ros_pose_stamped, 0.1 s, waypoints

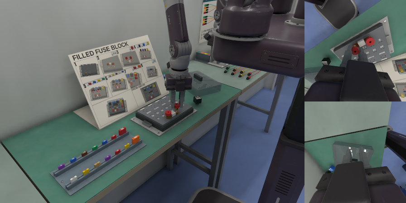R 292 -362 131, 0 0 -100, -99 16 0, 26. L 281 70 78, 0 -1 -100, 77 64 0, 23. Base. Camera -96 810 554, 48 -72 -49, -83 -56 1
right_pose: {position: {x: 0.2919, y: -0.3618, z: 0.1312}, orientation: {x: -0.646, y: 0.763, z: 0.001, w: 0.003}}
right_gripper: {position: 0.0258}
left_pose: {position: {x: 0.2806, y: 0.0702, z: 0.0781}, orientation: {x: 0.426, y: 0.905, z: -0.003, w: 0.004}}
left_gripper: {position: 0.0233}
base: {forward: 0.0000, left: 0.0000, turn_left: 0.000}

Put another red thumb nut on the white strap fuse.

right_pose: {position: {x: 0.2919, y: -0.3619, z: 0.1311}, orientation: {x: -0.646, y: 0.763, z: 0.002, w: 0.001}}
left_pose: {position: {x: 0.2811, y: 0.0701, z: 0.0719}, orientation: {x: 0.426, y: 0.905, z: -0.002, w: 0.004}}
left_gripper: {position: 0.0133}
base: {forward: 0.0000, left: 0.0003, turn_left: 0.000}
